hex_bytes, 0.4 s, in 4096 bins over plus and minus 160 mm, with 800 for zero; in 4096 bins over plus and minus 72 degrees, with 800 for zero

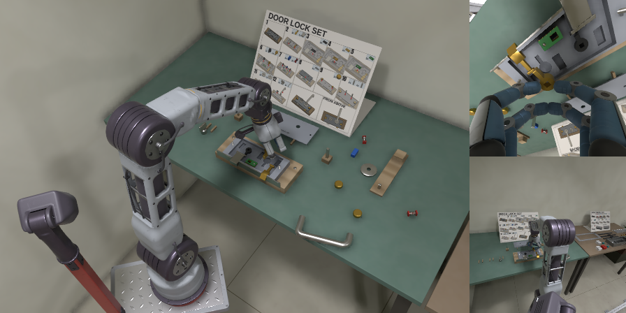R 17 1055 892, 20 98 7, -32 0 95, 17, tips 18 -17 132, 18 17 132, -18 6 130, -18 -6 130. Base. Camera 1143, -8 77 63, 100 10 0

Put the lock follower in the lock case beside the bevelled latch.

8567D587280B7FF846FAC800800800800800800800800800800800800800800800
